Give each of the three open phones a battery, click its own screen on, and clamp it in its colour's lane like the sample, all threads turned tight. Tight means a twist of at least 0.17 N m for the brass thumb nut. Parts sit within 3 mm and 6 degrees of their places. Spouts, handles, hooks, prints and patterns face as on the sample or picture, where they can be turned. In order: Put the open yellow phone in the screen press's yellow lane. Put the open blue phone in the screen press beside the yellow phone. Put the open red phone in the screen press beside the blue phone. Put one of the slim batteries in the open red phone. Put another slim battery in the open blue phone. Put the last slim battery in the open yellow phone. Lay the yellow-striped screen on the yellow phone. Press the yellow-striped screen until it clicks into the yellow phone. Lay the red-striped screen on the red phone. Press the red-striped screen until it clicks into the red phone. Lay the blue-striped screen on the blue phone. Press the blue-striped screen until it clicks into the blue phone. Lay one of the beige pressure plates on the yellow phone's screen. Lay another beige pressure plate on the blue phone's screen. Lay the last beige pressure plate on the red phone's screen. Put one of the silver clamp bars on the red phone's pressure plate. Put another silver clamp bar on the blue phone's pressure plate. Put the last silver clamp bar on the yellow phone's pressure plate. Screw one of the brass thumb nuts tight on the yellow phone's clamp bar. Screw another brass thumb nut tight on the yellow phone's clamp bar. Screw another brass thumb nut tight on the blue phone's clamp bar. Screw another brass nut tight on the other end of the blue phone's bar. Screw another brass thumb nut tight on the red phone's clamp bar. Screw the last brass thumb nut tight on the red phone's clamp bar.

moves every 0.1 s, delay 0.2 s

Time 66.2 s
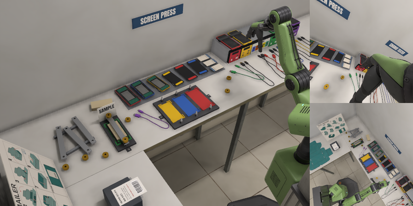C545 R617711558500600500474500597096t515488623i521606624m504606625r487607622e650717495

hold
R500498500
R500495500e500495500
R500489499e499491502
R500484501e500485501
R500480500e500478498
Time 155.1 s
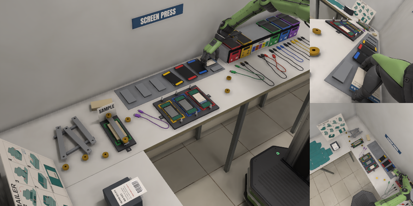C545 R581781616500600498414499449073t515502625i523590626m506591625r490540563e643682607

R500499500
R500495500498499498500
R499489499497498496500
R497483491496494495500
R495479481495489494500
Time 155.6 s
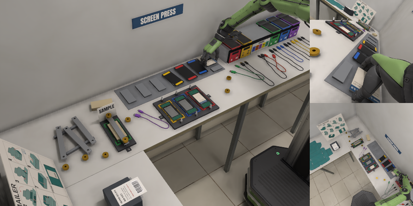C545 R581781616501600497414499448073t515502625i524590626m506591626r490541560e642681607

R493480475496485496500
R492483472498483499500
R492485472499482500500
R492485472499482501500
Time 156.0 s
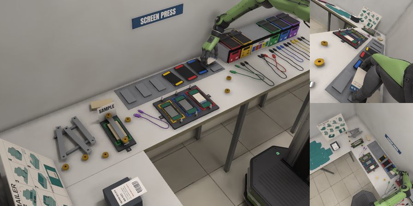C545 R579774611509599492421502438073t515502625i524590626m506591626r490541560e635675605

R492485472499482501500
R492485471499482502500
R492484470499482502500
R492484471498483501500t501506500r500500499
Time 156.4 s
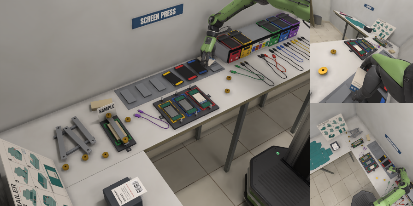C545 R575766597510599493444500417073t515502625i524590626m506591626r490541560e627669602

R492484471498483501500
R492484470498482502500
R493484470498482502500
R494483470499482501500
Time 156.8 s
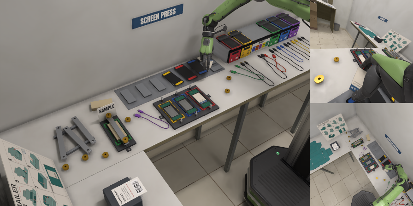C545 R571760584510599494468497405073t515502624i524590626m506591626r490541559e620663597

R494483470499482501500
R494482469498482501500
R495481469498483501500
R495481470499483502500
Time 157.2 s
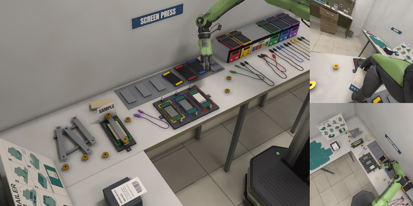C545 R568753573509599495493495400073t515502624i524590626m506591626r490541559e611657589

R496481469499482502500
R497481468499482501500
R497481469499483501500
R497480470499483502500
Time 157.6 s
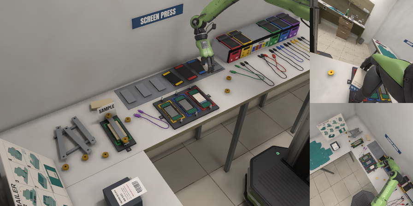C545 R565744557508600495523494403073t515502624i524590626m506591626r490541559e604650580

R498483475500486502500
R499488483500490501500
R501493492500495501500
R501498498
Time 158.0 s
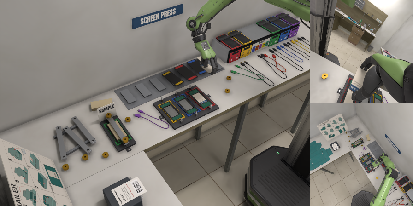C545 R563737546507600496545493411073t515502624i524590626m506591626r490541559e599644570

hold
R500500500
B501500500
B509500500
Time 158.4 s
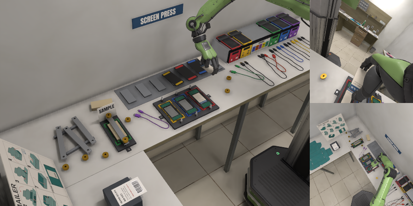C545 R563735543506600497551494414073t515502624i524590626m506591626r490541559e598642568

B524500500
B539500500
B548500500
B551500500
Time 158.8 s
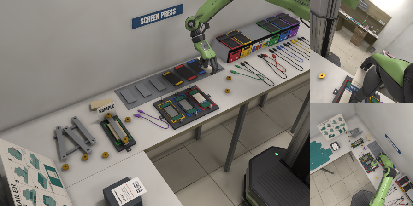C545 R560734541505600496551494414073t515502624i524590626m506591626r490541559e594642566

Rt499506501i501497500 B545500500
B533500500
B516500500
hold
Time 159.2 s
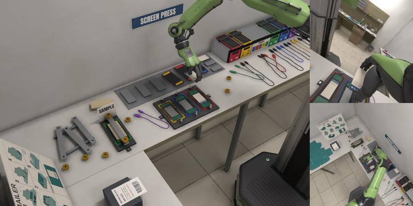C545 R542735530506600497551494414073t515502624i524590626m506591626r490541559e576642555

hold
hold
Rt501506500i499497500
hold
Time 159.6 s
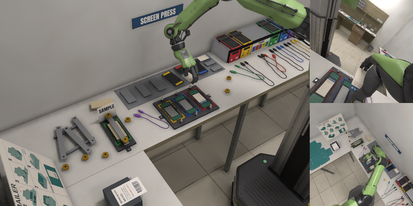C545 R538735527506600497551494414073t514502625i525590625m506591626r490541559e573642552

hold
hold
hold
R500502500
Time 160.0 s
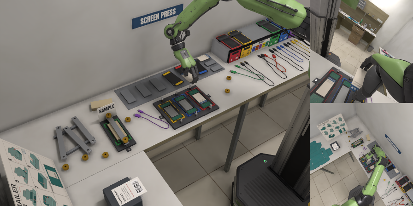C545 R538735527506600497551494414073t515502624i524590625m506591626r490541559e573642552

R500507499e500507500
R500514500e500514500
R500520500e500519500
R500525500e500523499
